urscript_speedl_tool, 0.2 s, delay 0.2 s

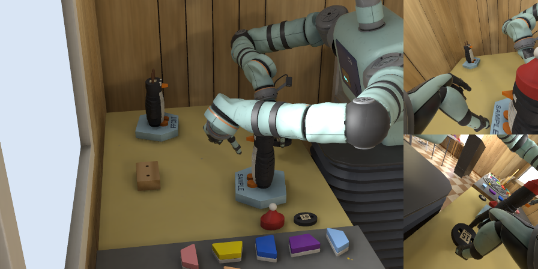R 201 747 1435, 17 98 2, 8 0 -100, 28, tips 13 11 104, 13 66 105, 6 37 54. L 42 653 1232, 36 87 35, 69 0 -72, 44, tips 13 0 104, 13 -77 105, 5 -36 62. Base. Camera 805, -1 45 89, 100 2 0

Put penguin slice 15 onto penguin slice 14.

speedl(in_tool([-0.149, -0.120, -0.028, 0.16, 0.00, -0.91]), a=5) # right
rq_move(213) # right
set_thumb([0.000, 0.000, 0.000]) # right
set_index([0.000, 0.000, 0.000]) # right
set_middle([0.000, 0.000, 0.000]) # right
speedl(in_tool([0.000, 0.000, 0.000, 0.00, 0.00, 0.00]), a=5) # left
rq_move(115) # left
set_thumb([0.000, 0.000, 0.000]) # left
set_index([0.000, 0.000, 0.000]) # left
set_middle([0.000, 0.000, 0.000]) # left
set_base([0.000, 0.000, 0.00])
